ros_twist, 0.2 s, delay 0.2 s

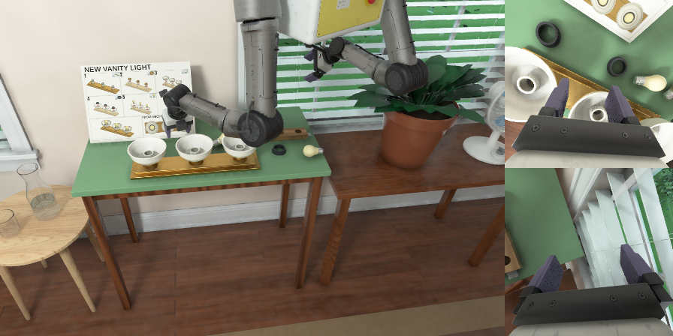R 268 -257 230, 72 19 -67, 64 -56 53, 94. L 322 347 133, 38 -8 -92, -21 -98 0, 61. Base. Camera -715 850 874, 60 -50 -63, -63 -78 2

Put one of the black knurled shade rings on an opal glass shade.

right_twist: {linear: {x: 0.000, y: 0.000, z: 0.000}, angular: {x: 0.00, y: 0.00, z: 0.00}}
right_gripper: {position: 0.094}
left_twist: {linear: {x: 0.200, y: 0.128, z: -0.032}, angular: {x: 0.18, y: 0.59, z: -0.36}}
left_gripper: {position: 0.061}
cmd_vel: {linear: {x: 0.000, y: 0.000}, angular: {z: 0.00}}
